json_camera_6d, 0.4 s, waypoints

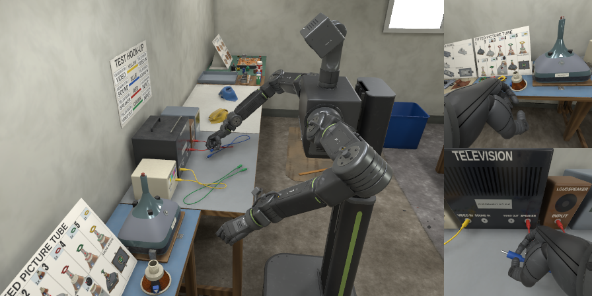R -51 16 1736, -14 98 -14, -88 -6 47, 2, tips 15 27 90, 15 47 92, 5 38 53, -8 36 48, -18 35 43. L 21 273 1057, -16 57 81, 93 -19 32, 8, tips 15 -25 91, 15 -54 92, 5 -36 62, -9 -34 55, -18 -32 50. Base. Camera 911, -1 -88 -48
{"right": {"position": [-0.051, 0.016, 1.736], "rotation": [-0.452, -0.186, -0.872, -0.881, -0.062, 0.470], "gripper": 0.002, "thumb": [0.015, 0.027, 0.090], "index": [0.015, 0.047, 0.092], "middle": [0.005, 0.038, 0.053], "ring": [-0.008, 0.036, 0.048], "little": [-0.018, 0.035, 0.043]}, "left": {"position": [0.021, 0.273, 1.057], "rotation": [-0.337, -0.800, 0.497, 0.927, -0.189, 0.323], "gripper": 0.008, "thumb": [0.015, -0.025, 0.091], "index": [0.015, -0.054, 0.092], "middle": [0.005, -0.036, 0.062], "ring": [-0.009, -0.034, 0.055], "little": [-0.018, -0.032, 0.050]}, "base": [0.000, 0.000, 0.000]}

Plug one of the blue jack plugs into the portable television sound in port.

{"right": {"position": [-0.077, 0.024, 1.696], "rotation": [-0.698, -0.322, -0.640, -0.658, -0.064, 0.750], "gripper": 0.000, "thumb": [0.015, 0.031, 0.089], "index": [0.016, 0.043, 0.090], "middle": [0.005, 0.038, 0.054], "ring": [-0.008, 0.036, 0.049], "little": [-0.018, 0.035, 0.043]}, "left": {"position": [0.022, 0.273, 1.057], "rotation": [-0.337, -0.800, 0.497, 0.927, -0.189, 0.323], "gripper": 0.008, "thumb": [0.015, -0.025, 0.091], "index": [0.014, -0.054, 0.092], "middle": [0.005, -0.036, 0.062], "ring": [-0.009, -0.034, 0.055], "little": [-0.018, -0.032, 0.050]}, "base": [0.000, 0.000, 0.000]}
